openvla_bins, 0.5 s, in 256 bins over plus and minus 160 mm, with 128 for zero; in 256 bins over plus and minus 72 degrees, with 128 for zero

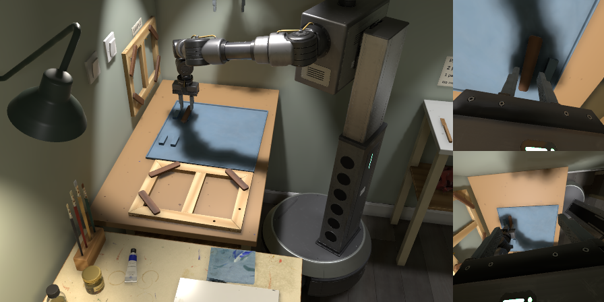R 10 -616 1931, -1 78 62, 100 2 -1, 110. L -180 -203 2030, -1 78 62, -98 -13 15, 36. Base. Camera 1163, 1 -79 -62

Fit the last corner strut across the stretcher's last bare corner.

128 128 128 128 128 128 255 128 143 140 128 128 128 83 128 128 128
